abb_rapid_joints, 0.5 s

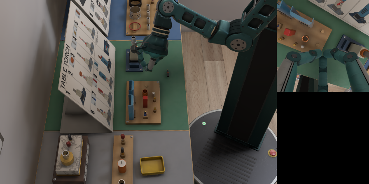R joints 76 12 101 43 -103 86, 253 -374 127, 11 -25 -96, -90 -44 1, 4, tips 0 -11 150, 9 5 150, -8 5 150. Torso joints 822. Base. Camera 1082 65 1209, -52 -30 -80, -48 88 -1
MoveAbsJ [76.3,11.6,101.4,43.0,-103.0,85.6], vmax, fine, tool0;
g_MoveTo 4.1;
Set_thumb [0.0,-11.2,150.5];
Set_index [8.7,5.1,149.9];
Set_middle [-8.4,4.8,149.9];
Set_torso [822.2];
Set_base [0.0,0.0,0.0];

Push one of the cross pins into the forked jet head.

MoveAbsJ [63.9,19.1,78.7,38.8,-112.7,73.0], vmax, fine, tool0;
g_MoveTo 13.0;
Set_thumb [0.0,-14.4,152.3];
Set_index [13.1,7.1,152.6];
Set_middle [-12.5,7.7,152.7];
Set_base [0.2,0.0,0.0];
